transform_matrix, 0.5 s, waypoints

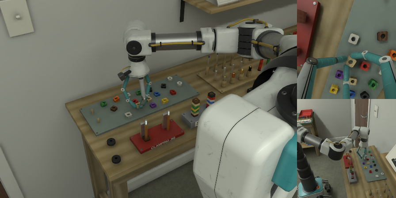R 601 -213 29, -5 1 -100, 95 -31 -5, 15, tips 0 -5 199, 16 8 199, -16 9 199. Camera -102 308 748, 61 -49 -62, -63 -78 -1
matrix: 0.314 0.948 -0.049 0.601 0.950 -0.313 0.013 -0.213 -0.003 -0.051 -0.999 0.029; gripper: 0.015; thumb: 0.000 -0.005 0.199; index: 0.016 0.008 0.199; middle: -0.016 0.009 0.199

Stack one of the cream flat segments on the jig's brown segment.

matrix: 0.221 0.974 -0.050 0.529 0.975 -0.221 0.008 -0.173 -0.004 -0.050 -0.999 0.100; gripper: 0.000; thumb: 0.000 -0.004 0.199; index: 0.014 0.008 0.198; middle: -0.013 0.008 0.198
